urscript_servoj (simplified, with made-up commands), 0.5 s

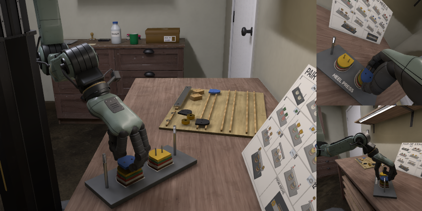R joints 46 2 103 13 -71 -21, 475 -316 69, 0 0 -100, 90 -43 0, 44, tips 19 22 149, 31 87 150, 8 84 150, -13 51 68. Torso joints 752. Base. Camera 737 -925 452, -27 90 -35, 96 28 -2
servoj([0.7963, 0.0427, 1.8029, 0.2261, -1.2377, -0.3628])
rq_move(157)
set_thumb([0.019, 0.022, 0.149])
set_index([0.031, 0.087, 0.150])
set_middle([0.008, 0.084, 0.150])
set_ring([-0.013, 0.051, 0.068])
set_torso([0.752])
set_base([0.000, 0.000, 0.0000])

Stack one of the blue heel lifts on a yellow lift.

servoj([0.7965, 0.0387, 1.7732, 0.2291, -1.2041, -0.3715])
rq_move(189)
set_thumb([0.019, 0.033, 0.148])
set_index([0.030, 0.080, 0.149])
set_middle([0.008, 0.078, 0.148])
set_ring([-0.013, 0.050, 0.068])
set_base([0.000, 0.000, 0.0002])
